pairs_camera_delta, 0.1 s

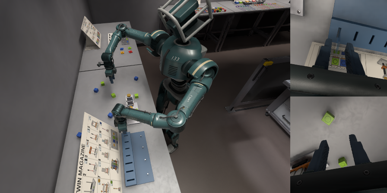R -261 -133 1137, 3 67 74, 7 -74 66, 40. L -133 214 901, 3 67 74, 18 73 -66, 26. Base. Camera 919, -1 -67 -74

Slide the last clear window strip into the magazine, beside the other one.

R: position x=+0 y=+0 z=+0 | L: position x=+0 y=+0 z=+0 rotation rx=+0.0 ry=-0.1 rz=+0.0 grip=-26 | base forward=+0 left=+0 turn_left=+0.0
